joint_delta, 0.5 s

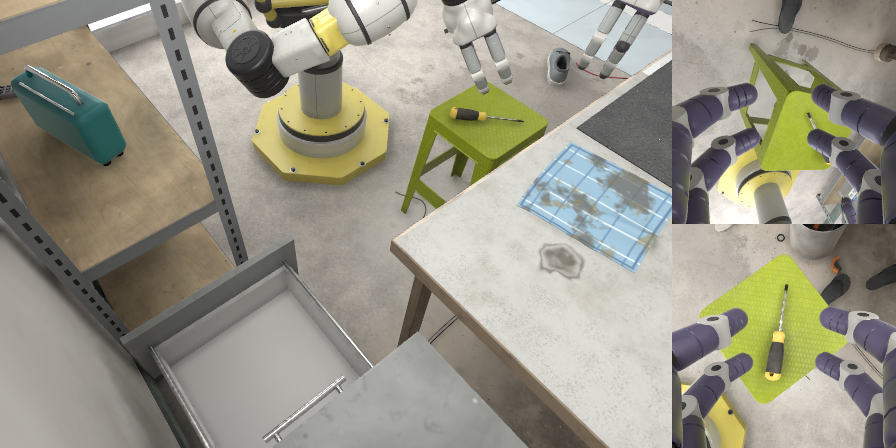R joints 93 -15 -66 90 72 -86 105, 521 403 310, 5 50 -86, 100 -9 1, 80, tips 30 -53 235, 29 53 235, -29 52 234, -29 -53 235. L joints 63 106 -41 112 -63 84 -30, 519 707 303, 18 -27 -94, 72 -61 32, 60, tips 30 43 235, 29 -43 235, -29 -43 235, -29 42 235. Torso joints 189. Camera 1534 -134 1076, -59 7 -80, 13 99 -1

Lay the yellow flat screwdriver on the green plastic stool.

done
